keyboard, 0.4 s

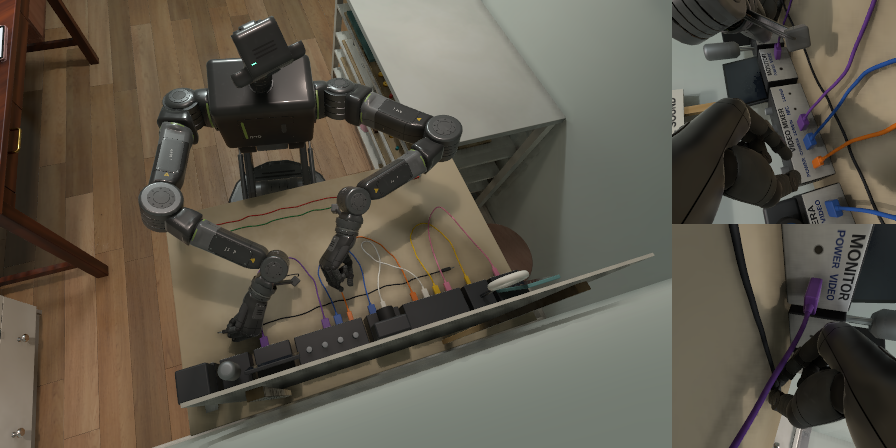R -219 984 153, -76 62 -17, 21 -1 -98, 0, tips 15 38 124, 16 58 126, 7 44 72, -10 40 63, -21 39 57. L 74 907 257, 41 63 -66, 85 0 53, 4, tips 15 -33 124, 15 -61 125, 6 -43 74, -10 -40 66, -21 -39 60. Base. Camera 997, 5 90 43, 100 -6 0

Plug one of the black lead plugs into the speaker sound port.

R> d1 r3 middle 0 0 -4 ring 0 0 -4 little 0 0 -3 L> x1
